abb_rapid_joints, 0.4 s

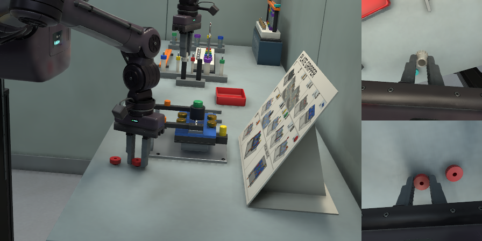R joints 117 51 -129 119 -67 7 -102, 410 -230 19, 0 0 -100, -97 25 1, 25. L joints 147 53 -136 110 -82 30 116, 441 304 183, 0 0 -100, -35 -94 0, 17. Torso joints 679. Base. Camera 653 -1411 525, -12 94 -32, 99 14 6
T_ROB_R: MoveAbsJ [117.4,51.2,-128.8,119.4,-67.2,6.7,-101.9], vmax, fine, tool0;
T_ROB_R: g_MoveTo 25.2;
T_ROB_L: MoveAbsJ [146.6,52.9,-136.3,110.1,-82.3,29.6,115.5], vmax, fine, tool0;
T_ROB_L: g_MoveTo 17.4;
Set_torso [678.9];
Set_base [0.0,0.0,0.0];

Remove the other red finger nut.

T_ROB_R: MoveAbsJ [116.9,51.5,-129.0,119.7,-66.5,5.8,-101.6], vmax, fine, tool0;
T_ROB_R: g_MoveTo 0.3;
T_ROB_L: g_MoveTo 0.0;
